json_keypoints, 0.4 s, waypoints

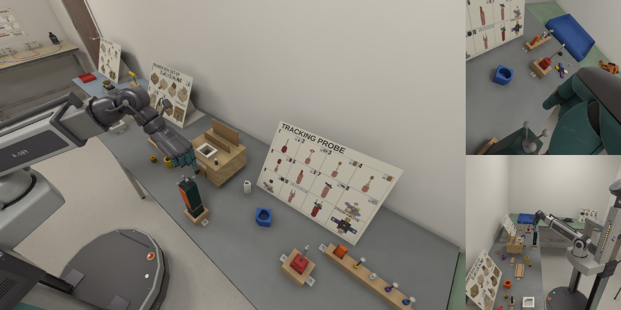R 325 -552 283, 1 0 -100, -15 -99 -1, 38, tips 15 8 122, 15 86 123, 6 36 86, -9 31 78, -18 32 70. Base. Camera -23 -896 756, 64 32 -70, 40 -92 -6
{"arm": {"points": [323.5, -552.9, 403.1, 329.3, -523.8, 283.3, 320.7, -580.9, 282.9], "thumb": [15.0, 8.5, 121.6], "index": [14.8, 86.3, 122.6], "middle": [6.1, 36.1, 86.3], "ring": [-8.6, 31.1, 78.2], "little": [-18.1, 32.1, 70.1]}, "base": [0.0, 0.0, 0.000]}

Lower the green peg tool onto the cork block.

{"arm": {"points": [284.9, -551.5, 388.3, 296.0, -525.2, 268.3, 274.2, -578.0, 268.3], "thumb": [14.9, 8.7, 121.6], "index": [14.7, 85.7, 122.6], "middle": [5.8, 36.0, 85.8], "ring": [-8.6, 30.9, 77.9], "little": [-17.8, 32.4, 70.5]}}
